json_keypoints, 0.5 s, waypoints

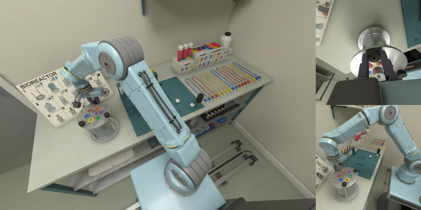R 565 273 191, 0 0 -100, -31 -95 0, 24. Base. Camera 8 150 711, 56 -28 -78, -45 -89 0
{"arm": {"points": [565.4, 272.3, 311.3, 572.0, 293.6, 191.3, 558.2, 251.4, 191.3]}, "base": [0.0, 0.0, 0.000]}

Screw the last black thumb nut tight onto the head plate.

{"arm": {"points": [573.2, 263.9, 310.2, 582.5, 264.7, 190.1, 562.5, 262.0, 190.2]}, "base": [0.0, 0.5, 0.000]}
